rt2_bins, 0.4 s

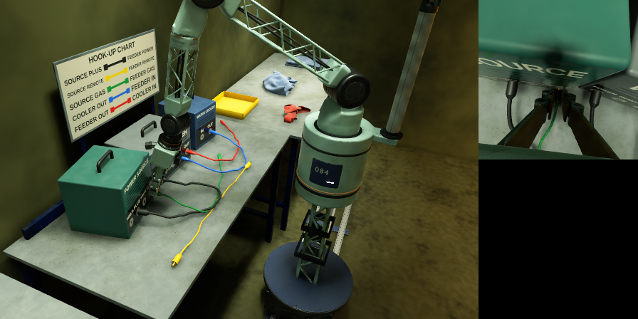R 457 -631 81, 8 -30 -95, -97 -25 0, 17. Base. Camera 1449 152 1006, -78 -32 -53, -41 91 4

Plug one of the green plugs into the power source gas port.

0 127 133 128 128 128 128 255 128 128 128
